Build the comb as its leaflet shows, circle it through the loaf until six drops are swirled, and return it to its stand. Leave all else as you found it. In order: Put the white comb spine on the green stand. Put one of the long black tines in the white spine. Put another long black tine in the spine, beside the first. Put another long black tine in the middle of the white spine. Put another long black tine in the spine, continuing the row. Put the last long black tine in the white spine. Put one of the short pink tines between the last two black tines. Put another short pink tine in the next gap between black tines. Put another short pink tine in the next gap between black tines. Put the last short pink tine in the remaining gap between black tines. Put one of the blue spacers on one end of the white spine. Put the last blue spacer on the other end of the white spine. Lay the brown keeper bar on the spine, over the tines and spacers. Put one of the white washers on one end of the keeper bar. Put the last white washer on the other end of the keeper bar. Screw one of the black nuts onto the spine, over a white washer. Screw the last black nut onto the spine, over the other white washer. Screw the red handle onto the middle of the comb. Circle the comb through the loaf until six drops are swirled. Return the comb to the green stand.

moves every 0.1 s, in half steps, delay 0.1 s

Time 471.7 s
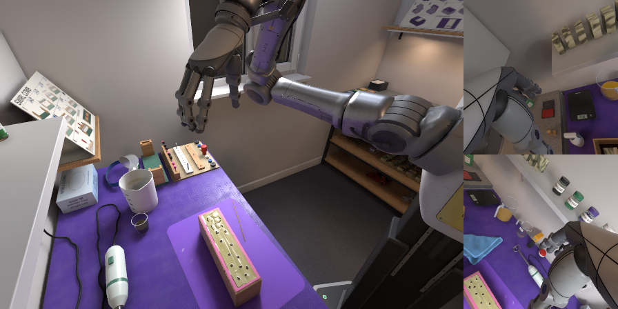C535 R491542346500600500437500423104t509490633i525612635m507613635r489613631e525553425 L540522201500600500563500577104t509510633i525388635m506387635r489387631e637506201

R504488499e500488500 L504490501
R504494499e497494497
Re500498500
hold
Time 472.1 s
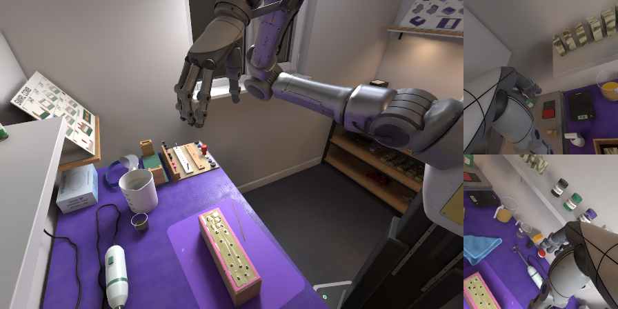C535 R491541346500600500437500422104t509490633i525612635m507613635r489613631e525552425 L540520201500600500563500577104t509510633i525388635m506387635r489387631e637505201

hold
hold
hold
R503498497
R502502493500498500500
